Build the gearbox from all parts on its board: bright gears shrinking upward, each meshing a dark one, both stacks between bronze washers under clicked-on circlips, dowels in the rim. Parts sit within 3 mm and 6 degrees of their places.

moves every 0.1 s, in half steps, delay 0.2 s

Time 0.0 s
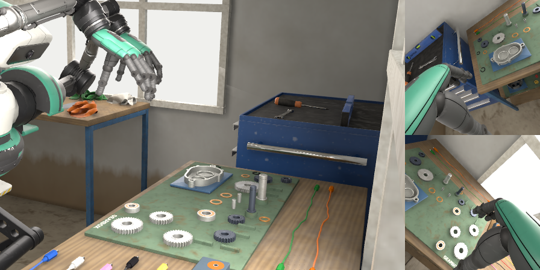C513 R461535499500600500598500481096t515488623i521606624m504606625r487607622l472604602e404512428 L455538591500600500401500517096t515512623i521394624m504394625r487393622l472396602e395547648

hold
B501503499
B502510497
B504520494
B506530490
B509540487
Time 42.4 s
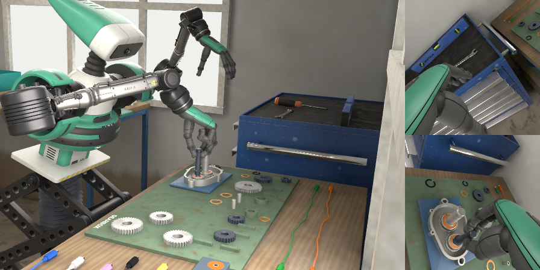C513 R503580542500600500593500537006t515535624i524557626m506556625r490543556l478542551e413546483 L514538653500600499408500538096t515512623i521394624m504394625r487393622l472396602e467546722

R499510501
R499510501
R500514500
hold
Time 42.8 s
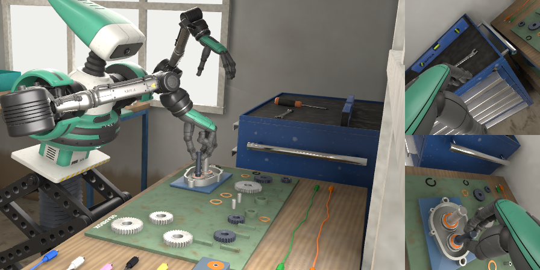C513 R503582542500600500593500537006t515535624i524556626m506556625r490543556l478542551e413546483 L514538653500600499408500538096t515512623i521394624m504394625r487393622l472396602e467546722

hold
hold
Rt501506499i499496499m500498500
R499508499t501500500i500499500m500499500
Rt500499500i500501500m500501500
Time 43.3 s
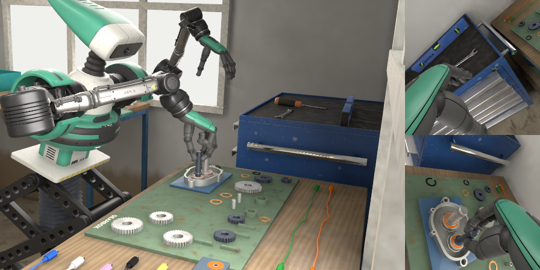C513 R503583542501600500593499537006t514535624i524556625m506556625r490543556l478542551e413547483 L513538653500600499408500538096t515512623i521394624m504394625r487393622l472396602e468547722

Rt500499500i500501500m500502500
Rt500498500i500502500m500503500
R500496500t500498500i500503500m500504500
R500480500t500495500i500508499m500507500r500500503l500499503
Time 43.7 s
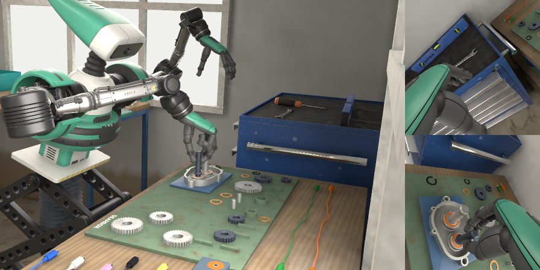C513 R503584542500600500593500537010t514533625i524558626m506558625r490543556l478542551e413547483 L514538653500600500408500538096t515512623i521394624m504394625r487393622l472396602e467546722

R500464500t500499500i500503500m500502500r500499504l500498504
R500454500t501499500i500502500m500502500r500499503l500499502
R504454496r501497504l501498503
R516468482r501498504l501499503
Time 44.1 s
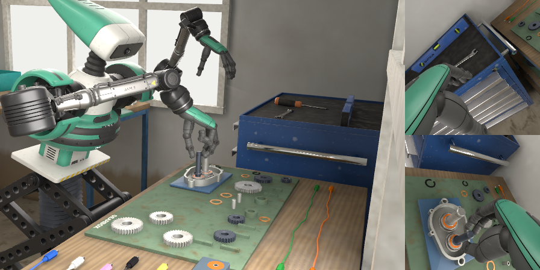C513 R503579542500600500593500537018t514530625i524564626m506563625r490542559l478540554e413546483 L514538653500600499408500538096t515512623i521394624m504394625r487393622l472396602e467546722

R530486465r500498503l501499503e510492504
R548510446r500500502
R561524433r500500502l501500502
R568540423
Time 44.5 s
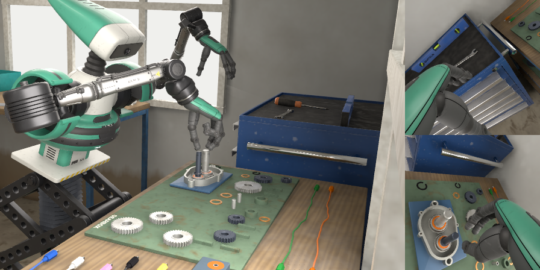C513 R507574537500600500593500537018t515530625i524564626m506563625r490539563l479539557e415544484 L514538653500600499408500538096t515512623i521394624m504394625r487393622l472396602e467546722

R569546422
R565548429r500501501l500500501e528518509
R556546437e530514510
R543536453
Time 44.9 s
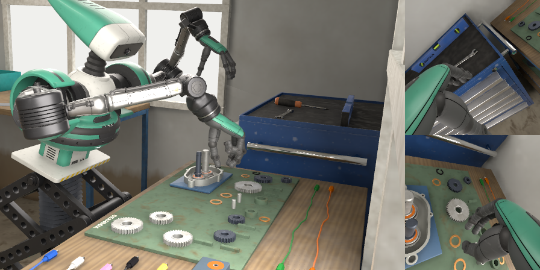C513 R521582522499600501593501537018t515530625i524564626m506563625r490539565l479539559e420548485 L514538653500600500408500538096t515512623i521394624m504394625r487393622l472396602e468546722

R527528468
R513514485
hold
R500500500
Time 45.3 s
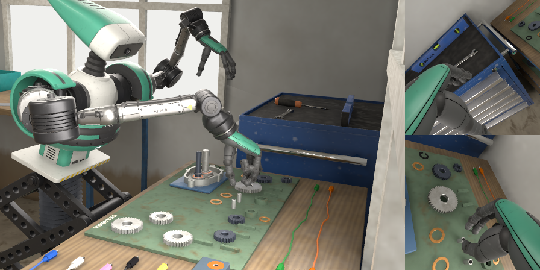C513 R529589513499600500593500537018t515530625i524564626m506563625r491540566l479539559e425551487 L514538653500600500408500538096t515512623i521394624m504394625r487393622l472396602e467546722

hold
R500502500
R497516500
R497532500
R497536500
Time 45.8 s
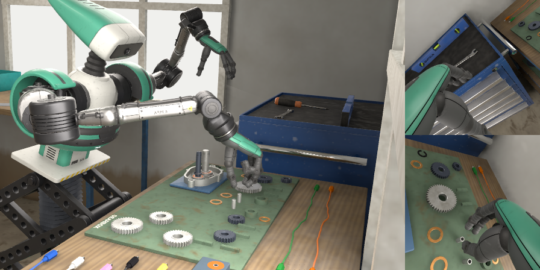C513 R529590513500600500593500537018t515530625i524564626m506563625r491540566l479539559e425551487 L514538653500600499408500538096t515512623i521394624m504394625r487393622l472396602e467546722

R499528501t500504500i500496500m500498500
R500518500t500506500i500494500m500495500
R500510500t500506500i500494500
Rt500505500i500494500m500495500
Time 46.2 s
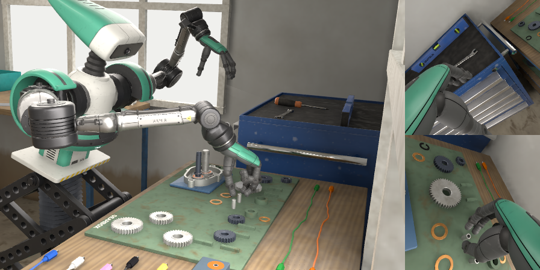C513 R528596513500600500593500537017t515531625i524563626m506563625r491540566l479539559e425553487 L514538653500600499408500538096t515512623i521394624m504394625r487393622l472396602e467546722

Rt500505500i500494500m500495500
Rt500505500i500494500m500495500
Rt500501499m500500499
Rt500506497i499497498m500499498l500500499
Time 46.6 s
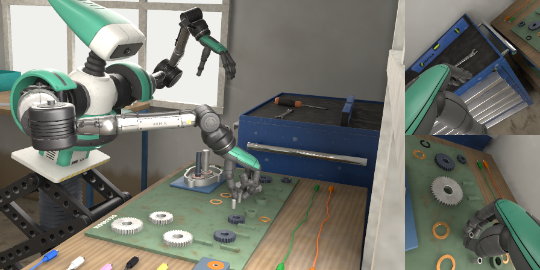C513 R529597513500600500593500537004t515537625i524555626m506557625r491540566l479539559e425554487 L514538653500600499408500538096t515512623i521394624m504394625r487393622l472396602e467546722

Rt500509497i498497498m500497498r500500497l500500497
Rl501500497
Rt501506498i499498499r500500497
R500498500r500500497l501501498
